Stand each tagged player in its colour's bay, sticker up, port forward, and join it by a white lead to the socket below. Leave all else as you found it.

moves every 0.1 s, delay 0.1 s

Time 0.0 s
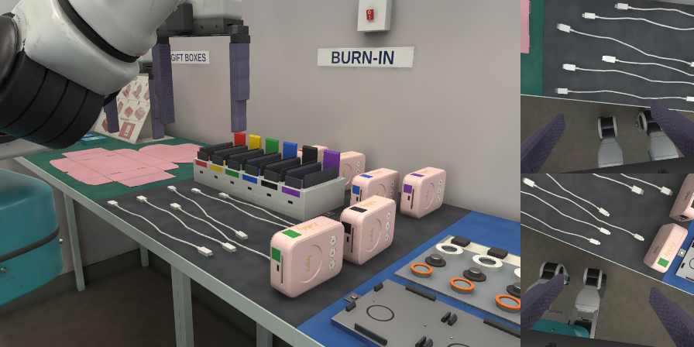C516 R478526402500600500584500446128e511458335 L434541464500600500584500446128e363492480

hold
R500498500 L500498500
R500491500e500491500 L500491500e500491500
R500483500e500482500 L500483500e500482500
R500477500e500478500 L500477500e500478500
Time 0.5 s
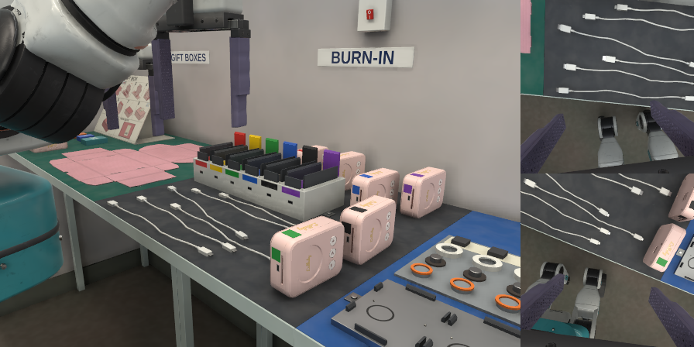C516 R478523402500600500584500446128e511456335 L434538464500600500584500446128e363490480

R500474500e499478500 L500474500e501477499
R500476500e499479500 L500476500e500478500
R500480500e500480500 L500480500e500480500
R500481500e500480500 L500481500e500481500
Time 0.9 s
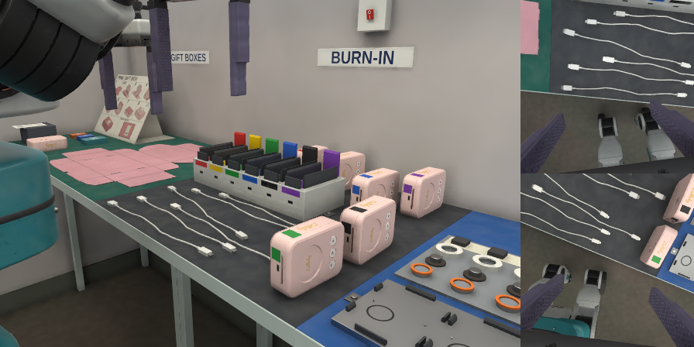C516 R478512402500600500584500446128e511447335 L434527464500600500584500446128e363480480

R500481500e500480500 L500481500e500480500
R500484500e501481500 L500484500e499482500
R500491500e501486501 L500491500e499487501
hold
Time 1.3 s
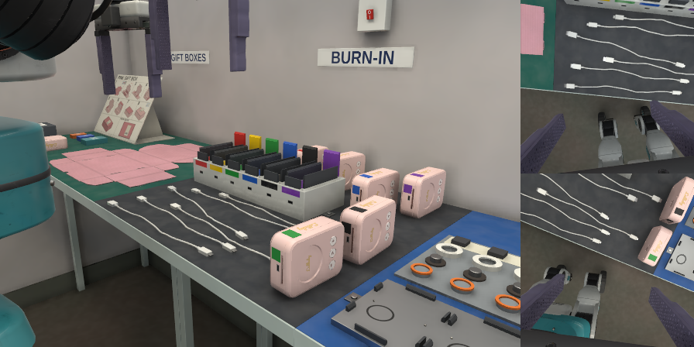C516 R478505402500600500584500446128e511438335 L434519464500600500584500446128e363472480

R500500500
hold
hold
hold
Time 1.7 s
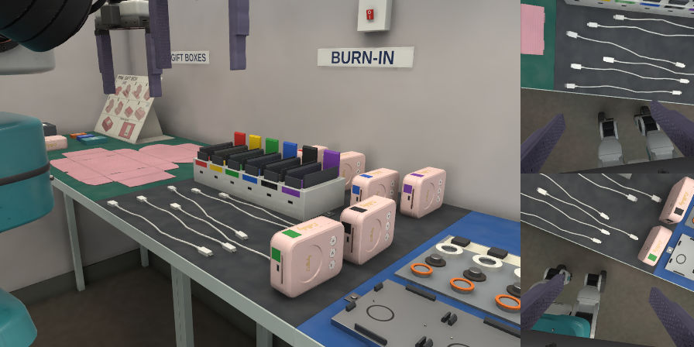C516 R478505402500600500584500446128e511436335 L434520464500600500584500446128e363471480

hold
R502499500500501500500
R505499499501502500500
R508498498501503499500
R511497497501504499500e498498490
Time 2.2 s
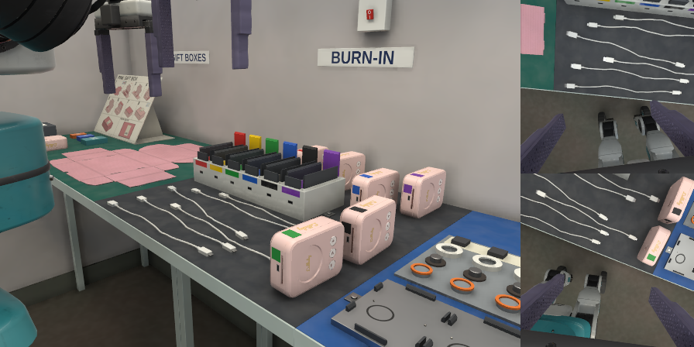C516 R479504402500600501583500444128e512437334 L434519464500600500584500446128e363471480

R514497497502506499500e497497486
R516496496502507499500e498500484
R518496494502508498500e498502482
R521495493503509498500e498503479
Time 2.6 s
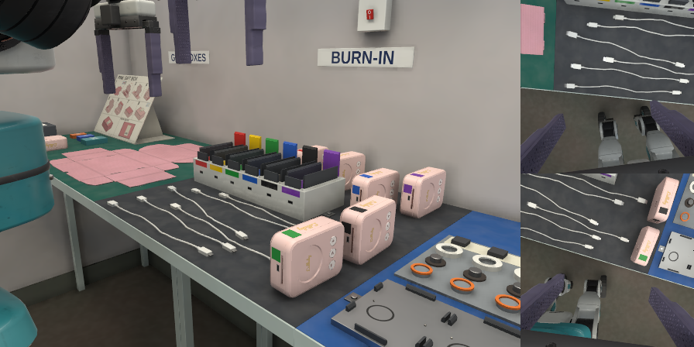C516 R485503400502600503577501437128e511437329 L434520464500600500584500446128e363470480

R522495491504510499500e498504477
R523496490504511500500e498506476
R524497489504511500500e497508475
R524497488504512501500e497510475
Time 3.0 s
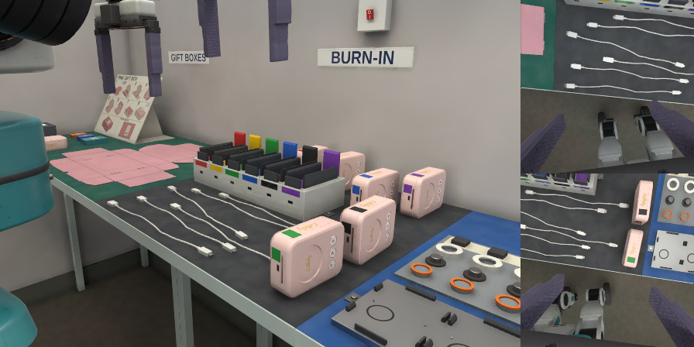C516 R495501396504600509566504425128e510439319 L434519464500600500584500446128e363470480

R523498486504512501500e498512474
R522500486505511502500e498515475
R520502486505511503500e499519475
R519504487505511504500e499521477
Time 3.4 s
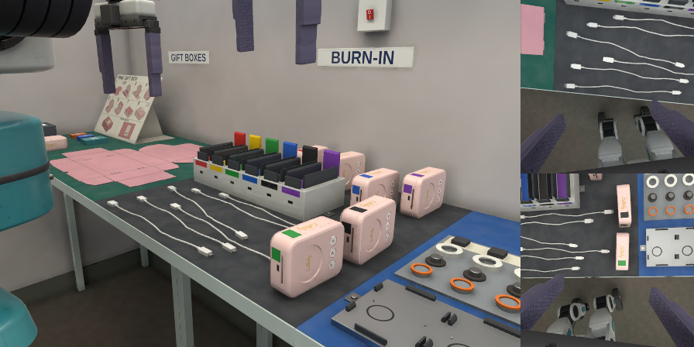C516 R504500391503599515554511417128e509445307 L434519464500600500584500446128e363470480

R516507488505510505500e500522480
R514509490505509505500e501524483
R511511493505508505500e503527487
R507512496504507506500e505528491
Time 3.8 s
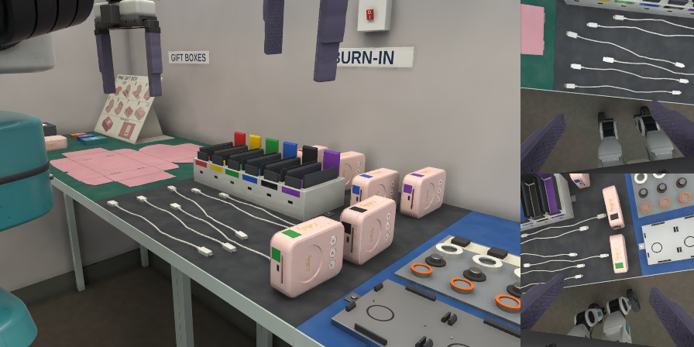C516 R512504385498597524538523410128e510456297 L434519464500600500584500446128e363470480

R504514500504505507500e506528494
R502515503504503507500e506528496
R498515506504502507500e507528500
R495515510503500506500e510528506
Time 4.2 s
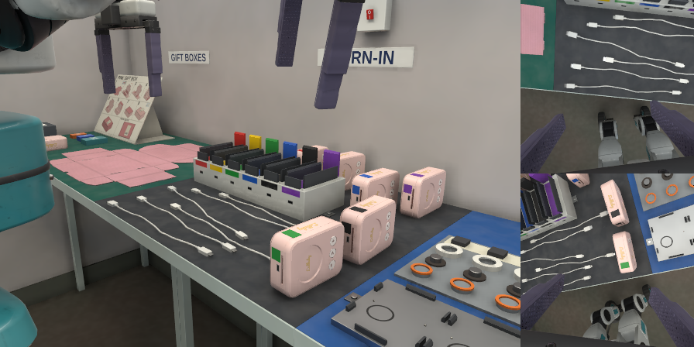C516 R513510386489594531528533410128e512469294 L434519464500600500584500446128e363470480

R492515513502498505500e513527512
R490514515501497505500e513524516
R488512517501496504500e513520519
R486511518500495502500e512516521 Le500500499
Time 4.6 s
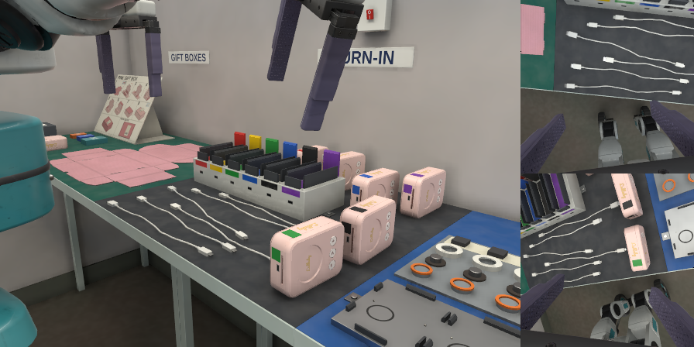C516 R510516392480592534528538412128e517480298 L434520464500600500584500446128e363470480

R485509519500495501500e513512523
R486507520499494499500e512507525 Le500501500
R486507518498493498500e511502526 Le500502500
R487505517498493497500e510499526
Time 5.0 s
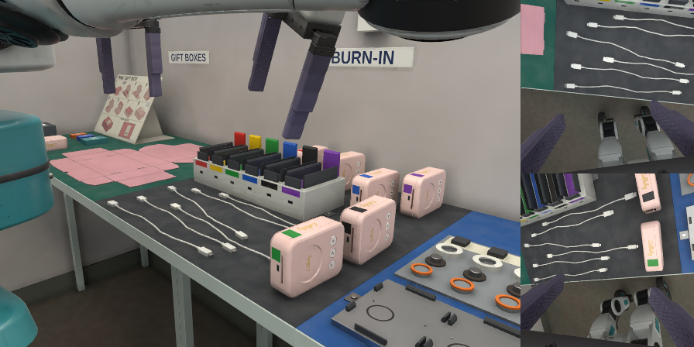C516 R503520400477592531536537414128e522486309 L434520464500600500584500446128e363470480

R488505515498494496500e509496526
R489504514497494495500e507491524 Le500501500
R491503512497494494500e505488523
R494501511497495493500e504486522 Le500501500
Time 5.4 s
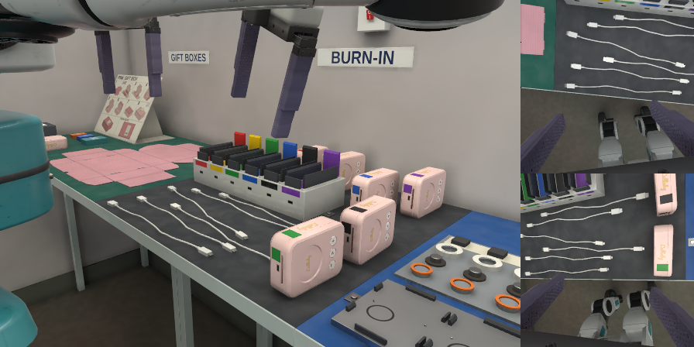C516 R499522406480595525545532417128e526484320 L434520464500600500584500446128e363471480

R496501509497495492500e503485519
R499501507497496491500e501483519
R500500506497497491500e500482517
R501499504497497492500e499482514
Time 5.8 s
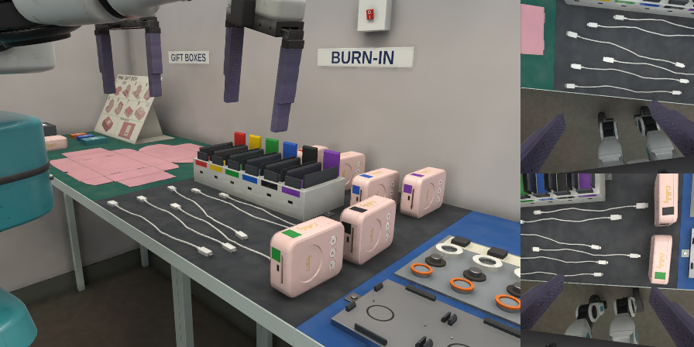C516 R497523411491598519555520419128e528477329 L434520464500600500584500446128e363471480

R503499503497498492500e498482512
R505499503497498492500e498483511
R505498502498499492500e497484509
R506498501498499493500e497486507
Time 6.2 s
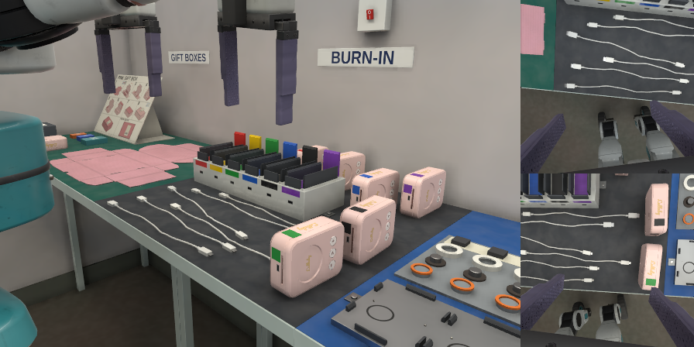C516 R499522412503599514560509420128e527470335 L434519464500600500584500446128e363471480

R505498500498499494500e497488506
R505498500498500495500e497489506
R504498500499500496500e498492503
R503498500500500497500e498494502
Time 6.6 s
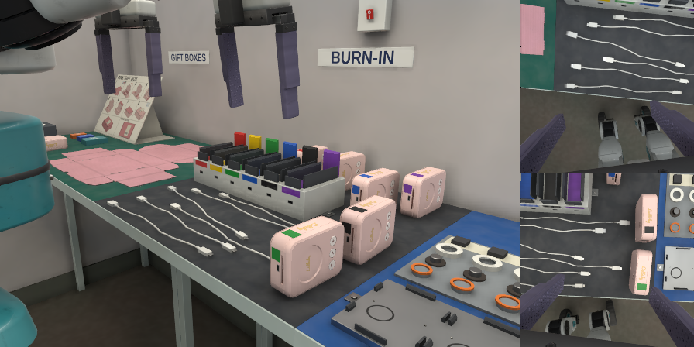C516 R501521412512599511560502420128e526464338 L434519464500600500584500446128e363471480

R502499500500500498500e499497501
Re499498501
hold
hold
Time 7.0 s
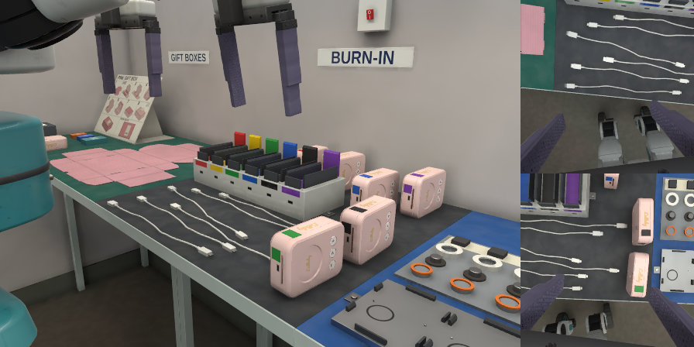C516 R502521412514598511560500420128e525462338 L434520464500600500584500446128e363471480

B500500501
B497500509
B492500523
R499500500 L498499500 B487500538
B483499552
